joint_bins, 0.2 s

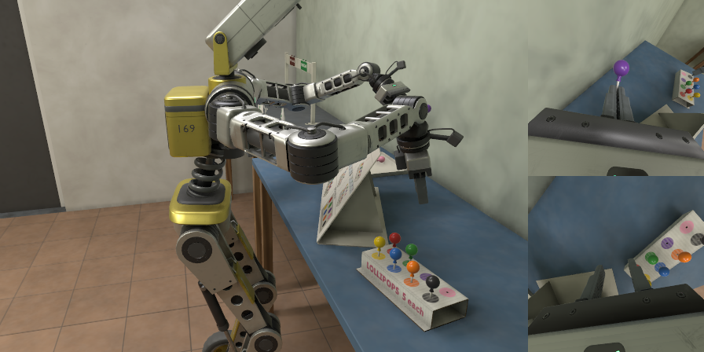R joints 87 62 -80 103 -96 82 -126, 490 -283 197, 27 9 -96, -21 -97 -15, 42. L joints 67 40 -50 89 -98 57 -13, 609 117 288, 55 -65 -53, -77 -64 -1, 2. Torso joints 415. Base. Camera 98 -1196 610, 3 93 -36, 100 -4 -2

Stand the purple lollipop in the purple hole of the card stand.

137 102 137 94 155 146 148 98 129 113 123 137 121 122 131 1 128 128 128 128
